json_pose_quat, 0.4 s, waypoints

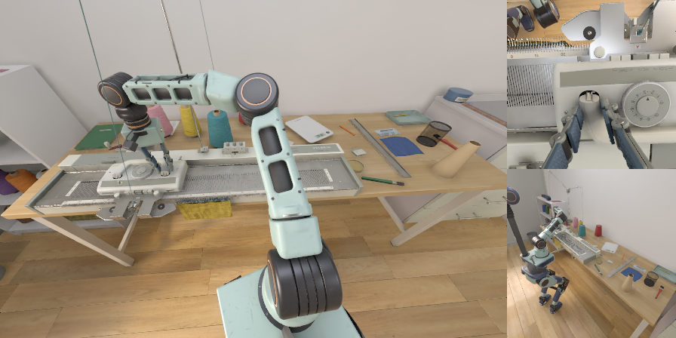R 530 257 75, 2 -1 -100, 8 100 -1, 30. Base. Camera -5 107 526, 64 -25 -72, -36 -93 0
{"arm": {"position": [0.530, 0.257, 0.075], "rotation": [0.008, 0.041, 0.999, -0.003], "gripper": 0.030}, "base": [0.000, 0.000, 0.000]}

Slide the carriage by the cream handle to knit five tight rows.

{"arm": {"position": [0.498, 0.147, 0.076], "rotation": [0.006, 0.036, 0.999, -0.003], "gripper": 0.015}}
